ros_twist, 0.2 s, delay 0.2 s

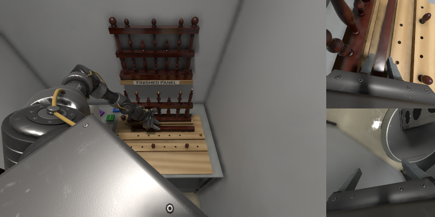R 9 -298 622, 1 2 -100, 1 100 2, 110. L 467 383 846, 42 -44 -80, -78 -63 -6, 35. Base. Head 39 50. Camera 110 49 1609, 50 41 -77, 63 -78 0

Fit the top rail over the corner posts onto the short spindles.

right_twist: {linear: {x: 0.000, y: 0.000, z: 0.000}, angular: {x: 0.00, y: 0.00, z: 0.00}}
right_gripper: {position: 0.110}
left_twist: {linear: {x: 0.000, y: 0.003, z: -0.061}, angular: {x: 0.00, y: 0.00, z: 0.00}}
left_gripper: {position: 0.035}
cmd_vel: {linear: {x: 0.000, y: 0.000}, angular: {z: 0.00}}
head: {pan: 0.00, tilt: 0.00}
